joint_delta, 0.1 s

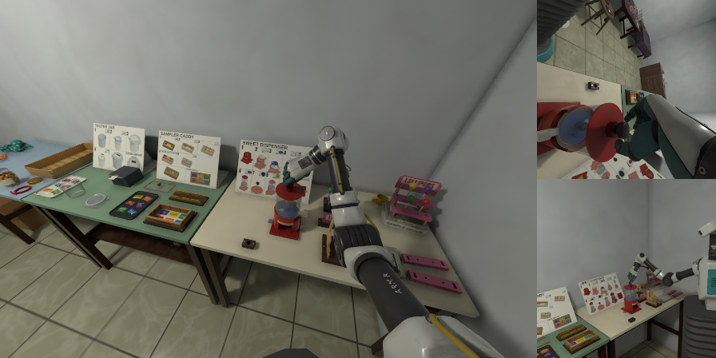R joints 54 22 77 66 -110 -95, 605 -269 255, 47 12 -87, -25 97 0, 23, tips 15 21 124, 15 73 126, 6 43 74, -10 40 66, -21 39 60. Torso joints 364. Base. Camera 90 -28 681, 78 -22 -59, -27 -96 0

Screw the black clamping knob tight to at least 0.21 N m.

R496501507498505510495t500505500i500494500m500500500r500500499l500500500 B500500500
